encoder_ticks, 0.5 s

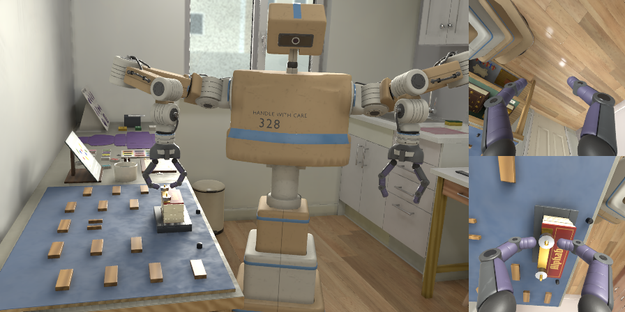R joints 123 63 -123 133 -77 6 42, 281 -371 102, 0 0 -100, -41 91 0, 31, tips 0 -24 130, 0 23 130. L joints 126 46 -121 120 -74 18 40, 344 316 151, 0 0 -100, 51 86 0, 68, tips 0 43 146, 0 -42 147. Torso joints 490. Base. Camera 1571 -21 518, -97 -10 -22, -11 99 3
3443,2769,645,3560,1167,2121,2524,31,0,-24,130,0,23,130,3485,2574,671,3417,1205,2249,2501,68,0,43,146,0,-42,147,490,0,0,2048

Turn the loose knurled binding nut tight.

3437,2769,654,3561,1163,2121,1831,31,0,-24,130,0,22,130,3485,2574,671,3417,1205,2248,2501,68,0,42,146,0,-43,147,490,0,0,2048
